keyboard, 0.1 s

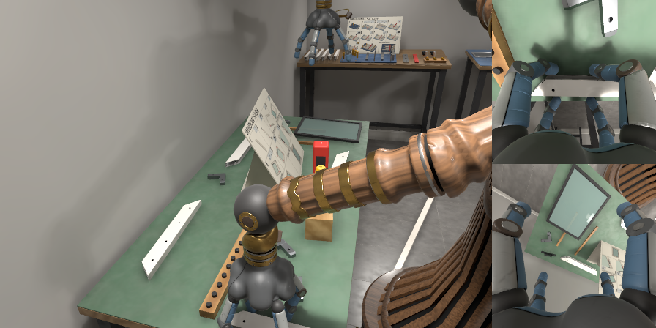R 290 319 1535, 0 100 0, -52 0 -86, 195, tips 0 -110 179, 109 0 179, 0 109 179, -109 0 179. L -2 634 513, 0 100 0, 90 0 44, 88, tips 0 52 178, 54 0 180, 1 -56 180, -54 0 180. Base. Camera 653, -3 46 89, 100 6 0

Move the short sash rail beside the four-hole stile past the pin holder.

L> r3 x4 ring 1 -1 -1
